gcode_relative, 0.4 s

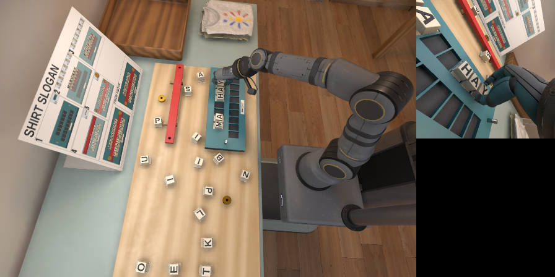R 439 -289 48, 0 -26 -97, 100 -4 1, 11, tips 13 23 104, 13 55 105, 5 37 54. Base. Camera 500 223 739, -4 -38 -93, -100 -7 7

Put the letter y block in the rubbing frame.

G91 G1 X0.1 Y0.3 Z-0.3 A0.0 B0.0 C0.0 S12.7
M100 (thumb) -1.3 -8.1 1.7
M100 (index) -1.2 8.9 1.9
